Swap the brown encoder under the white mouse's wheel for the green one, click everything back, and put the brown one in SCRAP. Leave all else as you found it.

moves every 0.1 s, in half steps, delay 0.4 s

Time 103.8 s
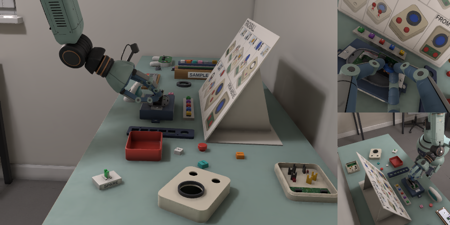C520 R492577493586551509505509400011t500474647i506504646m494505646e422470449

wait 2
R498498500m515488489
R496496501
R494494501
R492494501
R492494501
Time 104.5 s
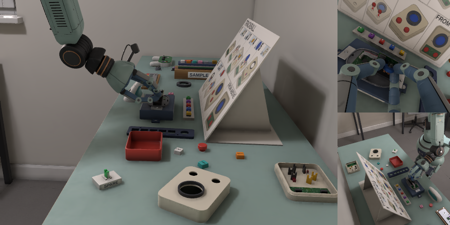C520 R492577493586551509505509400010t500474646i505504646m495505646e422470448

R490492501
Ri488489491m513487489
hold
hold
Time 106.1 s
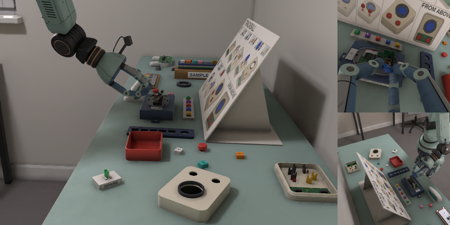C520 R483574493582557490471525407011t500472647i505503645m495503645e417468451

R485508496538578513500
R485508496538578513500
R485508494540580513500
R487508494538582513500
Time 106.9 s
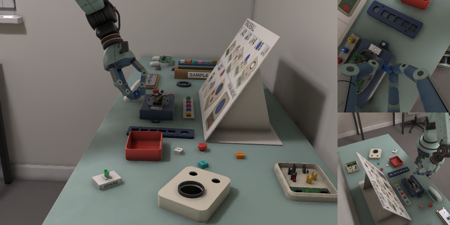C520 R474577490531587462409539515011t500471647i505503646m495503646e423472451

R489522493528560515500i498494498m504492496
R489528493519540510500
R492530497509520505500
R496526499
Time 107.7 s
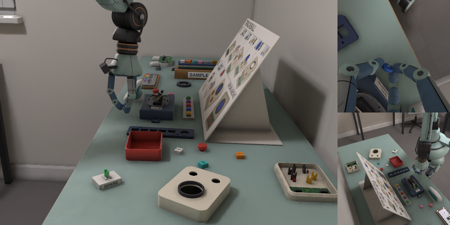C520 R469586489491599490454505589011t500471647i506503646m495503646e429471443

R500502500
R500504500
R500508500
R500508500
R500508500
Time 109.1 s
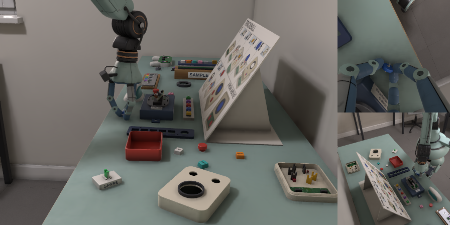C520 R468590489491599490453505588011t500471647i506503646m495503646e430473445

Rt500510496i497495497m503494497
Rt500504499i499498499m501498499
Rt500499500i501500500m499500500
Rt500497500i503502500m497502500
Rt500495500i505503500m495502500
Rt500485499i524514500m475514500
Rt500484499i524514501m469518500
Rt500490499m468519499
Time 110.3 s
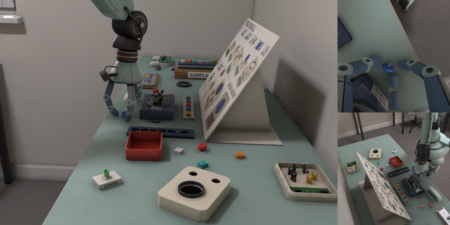C520 R468590489491599490453505588051t500455647i526514646m477513644e430472444

Rt500503500m494504503
Rm496503504
Rm498502504
Rm499501504
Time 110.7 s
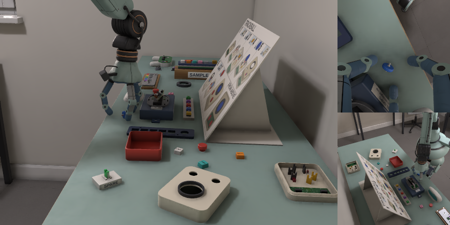C520 R468589488492599491453504588065t500461646i532518646m460523643e430472444

Rm501500504
Rm502500504
Rm503499503
Rm503499502
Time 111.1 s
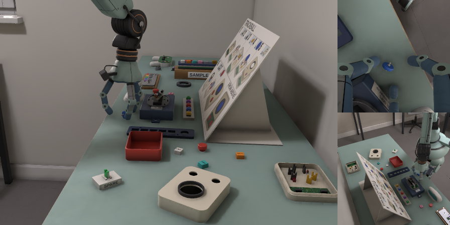C520 R469589489492599491454504588064t500463646i532518646m460523645e429472444

Rm504498502
Rm505497502
Rm506497501
Rm507496501
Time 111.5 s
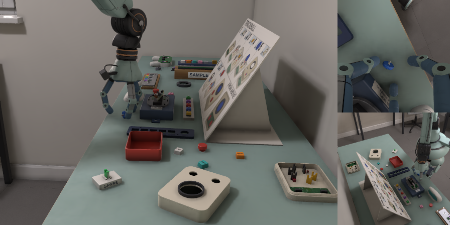C520 R469589489493599492453504588062t500463646i532518646m463522648e429471444

Rm508496500
hold
R495510495m509495499
R498494496m510495499
R502474500m508496499
R513450506m501499499
R521440509m497501499
R524446511m496502500
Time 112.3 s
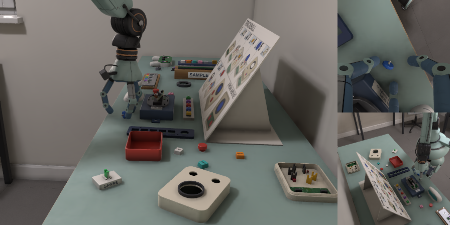C520 R469588489492599491453504588056t500463646i532518646m470518647e429471443

R519458510m496502500
R511476505
R504492501
hold
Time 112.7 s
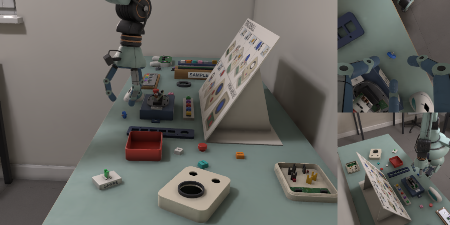C520 R472577490492599490453505588056t500463646i532518646m470517646e428470442

hold
hold
Rt500494502i505503502m495503502
Rt500481504i517510504m483510504
Rt500467502i530518502m470517502
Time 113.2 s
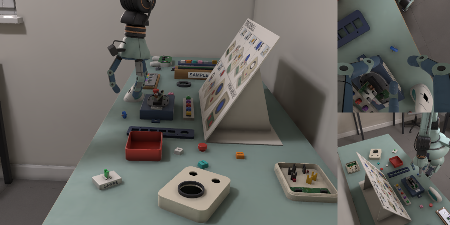C520 R474574491491599490453505588058t500463646i532518646m468519647e428470442

Rt500463499i533520499m467519499
Rt500474497i525515496m476514496
Rt500485497
Rm495503498
hold
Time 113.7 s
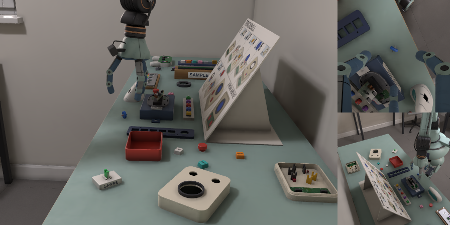C520 R474574491491599490453505588118t500433650i558533650m442533650e428470442

hold
R486496504488532483500t500504500i496497500m504498500
R475492507478564467500t500513500i489494500m511494500
R469488510480574456500
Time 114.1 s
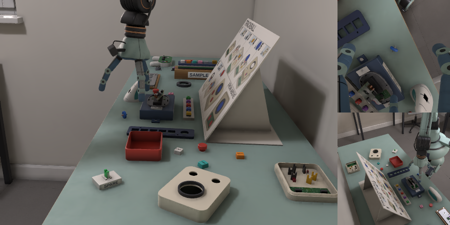C520 R474574491491599490453505588142t500418647i571541646m429541647e428470442

R471490510486576451500t500510500i490494500m509495500
R477488511493576446500t500506500i490494500m509495500
R485486512503572443500t500505500i490494500m510494500
R504490512514568440500t500505500i490494500m509494500
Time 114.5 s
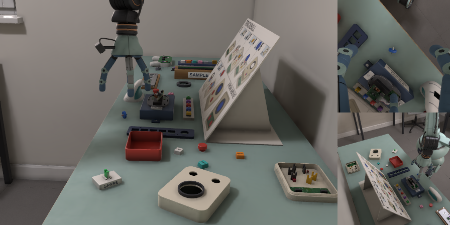C520 R470572492506598479491521597127t500428647i562536647m438536647e423468444

R519496510523564441500t500506500i490494500m509495500
R527500507533562441500t500507500i490494500m510494500
R527502505541556442500t500508500i490494500m510495500
R529504502551552445500t500508499i490494495m510494498
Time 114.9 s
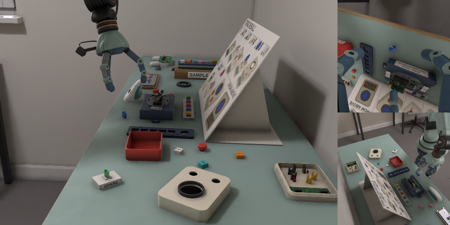C520 R468569494533590470550510586106t500436647i551529647m448530647e417466447

R529504502560548450500t500509499i490494491m510494493
R530504500567544457500t500509500i489494488m510494490
R530506500570538465500t500510500i489494490m511494488
R530510500557526476500t500512494i490494494m510494492
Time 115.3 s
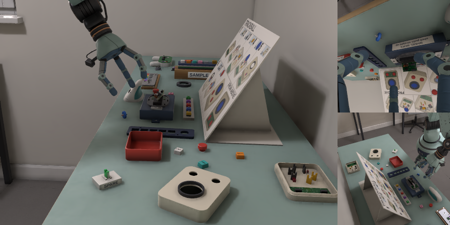C520 R475569496558578476575460552083t500444647i539523646m459524647e415466447

R528514500537514487500t500512490i491495497m510494495
R520510499519506493500t500512487m509495498
Rt500511491i495497499m506497499
Rt500509495i496498500m505497500
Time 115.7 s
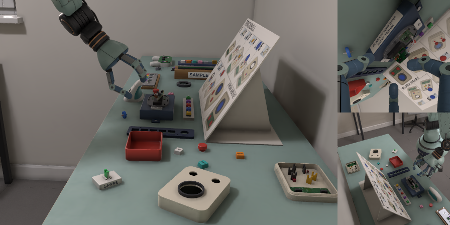C520 R482571496572569493569428505054t500457646i526515634m472516635e416465445

Rt500507498i497498500m503498500
Rt500505500
Rt500505500
R502504500t500507500i496498500m504498500
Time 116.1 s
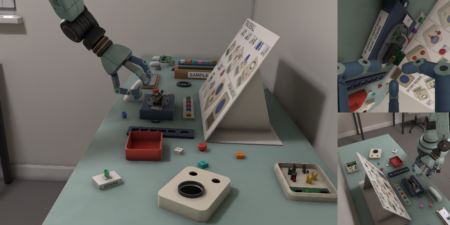C520 R484572496574567497567426497033t500471633i519511632m481511633e417465445

R516518498
R530530496t500505500
R532530496t500499500i499500500m501499500
R526522497t500503498i495497497m505497497
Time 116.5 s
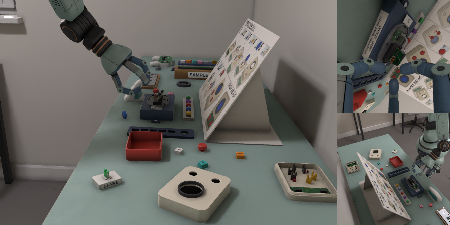C520 R485572496574567497567426497025t500478633i517510633m483510633e417465445

R518516498t500502500i500499500m500500499
R514510498t500504498i495497497m505497497
R508506499t500507496i491495494m509495494
Rt500500501i502501501m498501501
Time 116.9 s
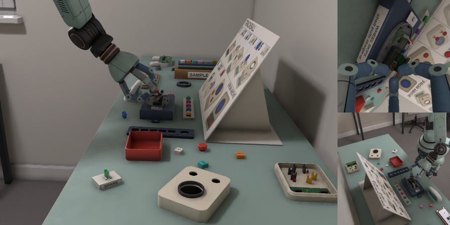C520 R491578496574567497567426497018t500481632i514508632m486508633e421469448

Ri504503503
Rm494504503
Rt500503502i498500502m502499502
R498500502500502500500t500504501i496498500m503498501
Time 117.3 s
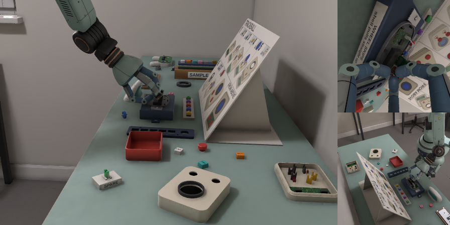C520 R493579496574567497567426497007t500487630i510505630m491505630e422470448

Rt500505500m504498500
R500500502t500506499i500500499m505497499
Rt500505500m505498500
Rt500500499i499499499m501500499
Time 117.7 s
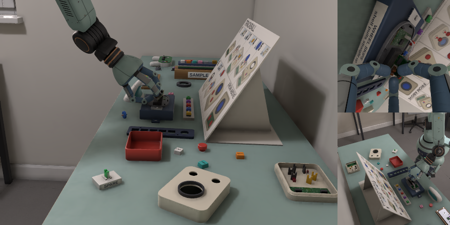C520 R492579496574567497567426497011t500487633i512507633m488507633e422470448

Rt500502497i494497497m504497496
hold
Rt500504498i494497498m505497497
Rm506497497
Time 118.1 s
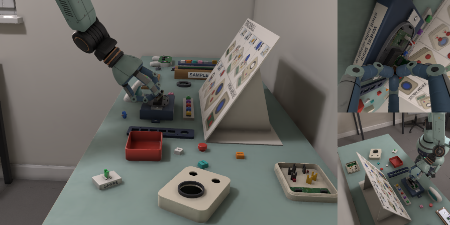C520 R492579496574567496567426496006t500491633i512507632m491506634e422470449

Ri494497497m506497496
Rt500505497i493496496m507496495
Ri492496495m508496494
Rt500506496i492495494m509495493
Ri491495494
Rt500507495i490495493m510494492
Ri490494493
Rt500508495i489494492m511493491
hold
Rt500509494i488493491m513493490
Ri487493490m513492489
Rt500510493i486492489m514492488
hold
Rt500511492i485491488m515491487
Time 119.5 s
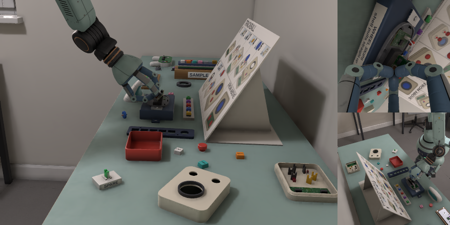C520 R492579496574567496567426496004t500491633i510505632m491505633e422470449

hold
Rt500512491i484491486m516490485
hold
Rt500513490i483490485m517489484
hold
R500500500
R498498500
R496496501t500511492i484491487m516490486
R494496501t500510493i486492489m513492488
R492494501t500511492i485491487m515491486
R488490500t500512490i483491485m517490484
R484488500t500513489i482490484
R482486502t500512490i484491486m515491486
R478486503t500509492i487493489m513493489
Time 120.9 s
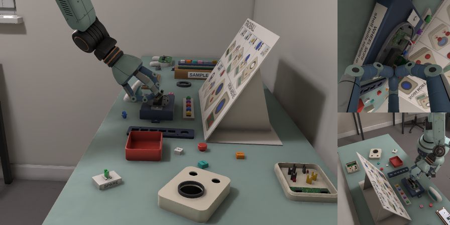C520 R492579496574567496567426496004t500491633i509505633m491505633e422470448

R470486504498502502500
R465492511496518517500
R464500517496536535500
R462508521500542546500t500510492i486493488m513492489
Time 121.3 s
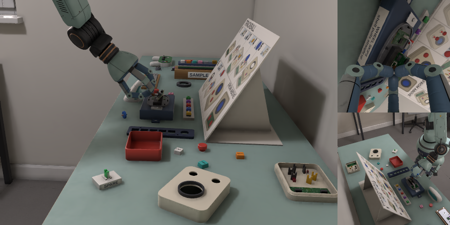C520 R488576496574567497567426496004t500491634i509505633m491505633e419467447

R465514523507540552500t500512491i485492487m515491488
R466518520515536555500t500513490i483491485m516491486
R470522518521532556500t500513489i483490484m517490485
R474522517529528555500
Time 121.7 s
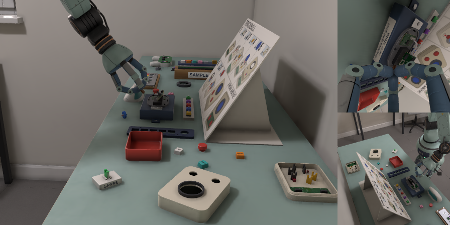C520 R479576499556581482579441482004t500491633i509505633m491504633e418469450

R476526515535524550500
R481528510531518536500
R487532508525512525500
R493530505514506512500
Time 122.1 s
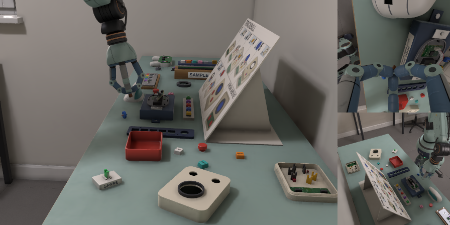C520 R471581503514598486588481456004t500491633i509505633m491504633e424472450

R498524500t500510492i487493489m512493490
R498514498
hold
R500502500
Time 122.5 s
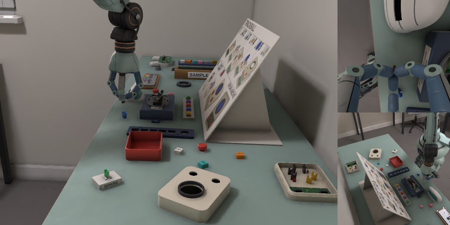C520 R467587506494600503584507446004t500491633i509505633m491504633e428473448

hold
hold
hold
hold
R500504500
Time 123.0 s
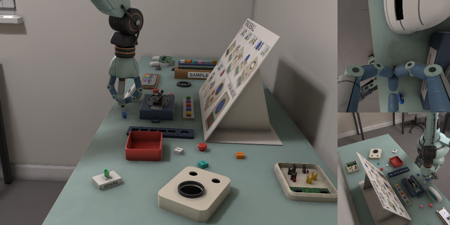C520 R467589506494600503584507446004t500491633i509505633m491504633e429474448

R500508500
R500510500
R500508500
R500500500
Rt500511491i485492487m513492489
hold
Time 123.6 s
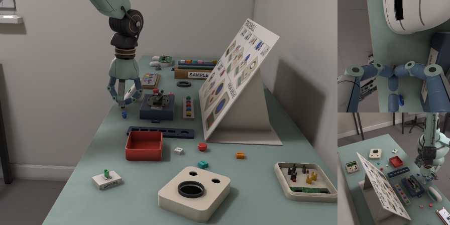C520 R467590506494600503584507446004t500491633i509505633m491505633e429474449

hold
hold
hold
Rt500510492i487493489m512493491
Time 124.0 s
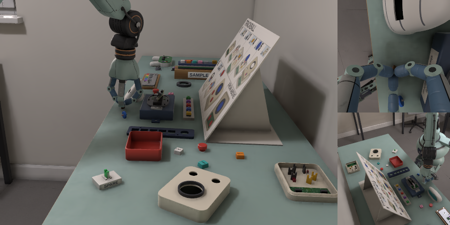C520 R467590506494600503584507446004t500491633i509505633m491504633e429475449

Rt500505496i494496495m506496496
Rt500499500i501500500m499500500
Rt500497500i502501500m498501500
Rt500495500i504503500m496503500
Rt500489500i508505500m492505500
Rt500492499m493505500
hold
Rm498502500
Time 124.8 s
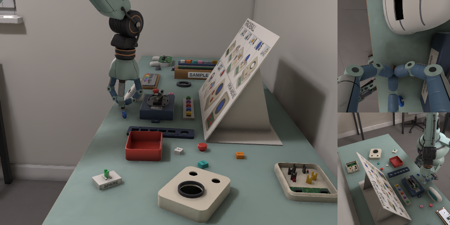C520 R467590506494600503584507446006t500489633i510505633m490505633e429475449

hold
hold
hold
R500498500
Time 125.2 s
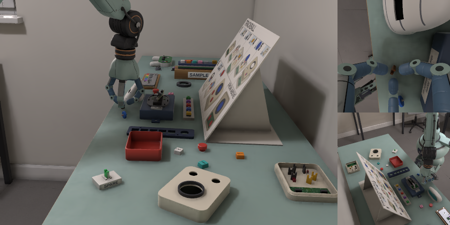C520 R467590506494600503584507446024t500480632i517510633m483510633e429475449

R501486496
R501470490500502500500
R502460466500516502500
R504458437500534502500
R505462411498548502500
R505466395498556502500
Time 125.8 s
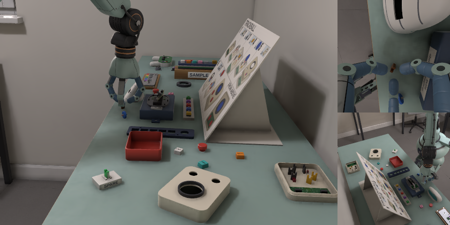C520 R467587505494600503584507446024t500480632i518510633m483510633e428473447

R506468388498558502500
R506470388496558502500
R506468386496560502500
R506468386498560502500
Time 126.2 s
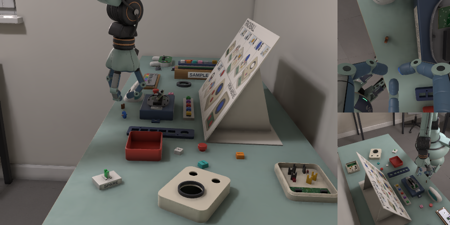C520 R468579487494600506561508421024t500480632i518510633m483510633e423464434

R506472386498560500500
R505476384496560501500
R504482387496558501500
R505490382496560501500
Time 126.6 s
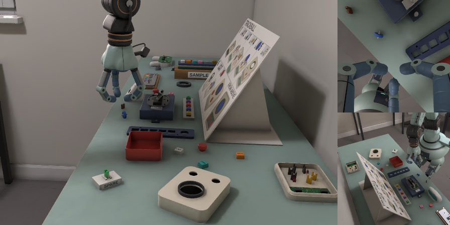C520 R469572463495600508521508403024t500480632i518510633m483510633e414457421

R503500381496562501500
R503510383498560498500
R502522387498558498500
R500532389496558499500
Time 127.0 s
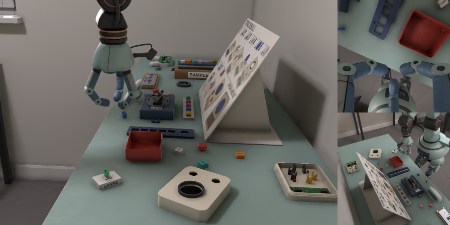C520 R470568437499600508476507403024t500480632i518510633m483510633e404453414

R501536401496554499500
R501534415496546499500
R501534441496532499500
R502534466498516498500
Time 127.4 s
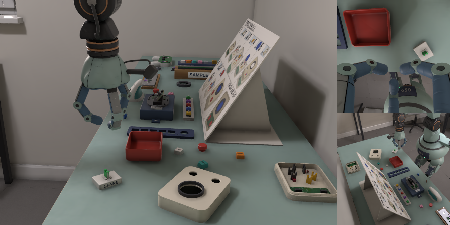C520 R470572413503600507437507423024t500480632i518510633m483510633e403453412

R500524484
R499510494498502500500
R500502500
hold
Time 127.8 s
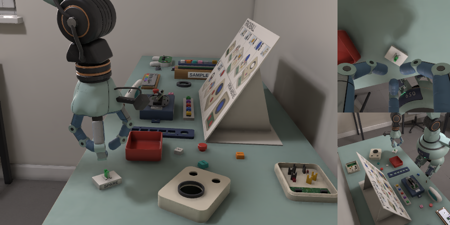C520 R470579400505600505420507441024t500480632i518510633m483510633e409454411

Rt500502500i498499500m502499500
R502510502t500502499i497499498m503498498
R502524504500502500500t500501500i499500500m501499500
R502530504500504500500t500502499i497499498m503498498
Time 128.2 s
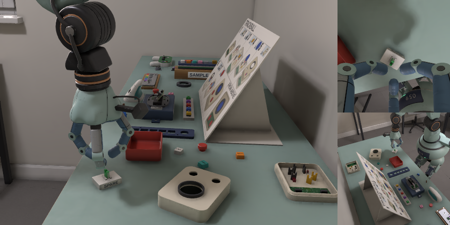C520 R470581399505600504419507442024t500480632i518510633m483510633e410454410

R502524502t500505498i494497497m506497497
R500518502t500500501i500500501m500500501
R500514500
R500510500
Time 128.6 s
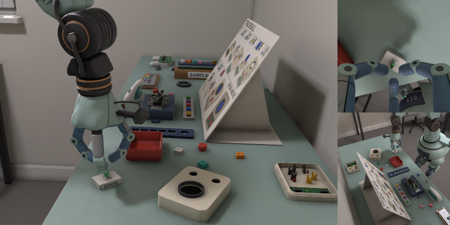C520 R471585400505600504418507443020t500482632i516509632m485509632e413456410

Rm498501501
hold
hold
R500498500t500506500i496497500m504498500
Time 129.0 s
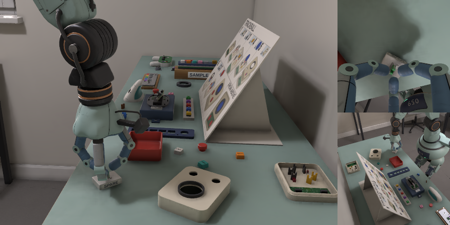C520 R471588400505600504418507443019t500482633i515509632m485508632e416457410

hold
Ri496497500m505497500
R502500500t500505500i495498500m505497500
Rt500505500i495498500m505497500
R500500500t500505500i495498500m505497500
Rt500500499i499499499m501499499
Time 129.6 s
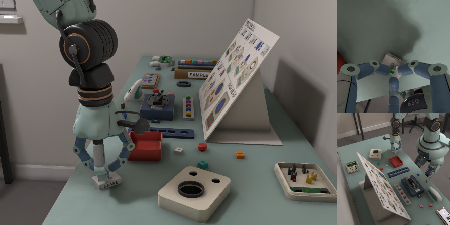C520 R471588400505600504418507443012t500487633i513507633m487507633e416457410

Rt500503497i496497496m505497496
Ri495497495m505497495
Rt500505497
Ri494496496m506496496
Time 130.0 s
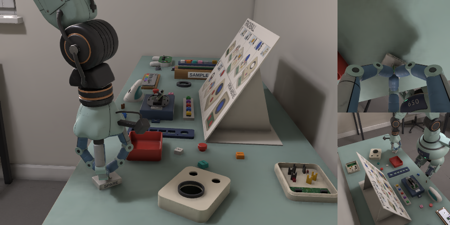C520 R471588400505600504418507443004t500490634i509506634m491505634e416457410

Rt500506497i493496495m507496495
Rt500506496m508495494
Ri492495494
R500500500t500507495i491494493m509494493
R500498500
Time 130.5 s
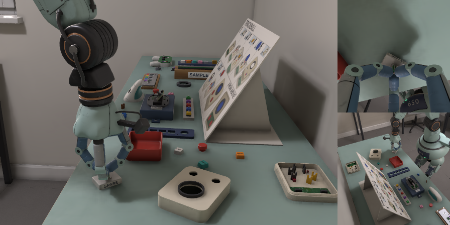C520 R471588400505600504418507443004t500490633i509506633m491505633e416457410

R500494500t500508495i490493492m510493492
R500486500i489493491m511493491
R500480500
R501470504
R504460514498496500500
R507456539493472507500
R513456569485444512500
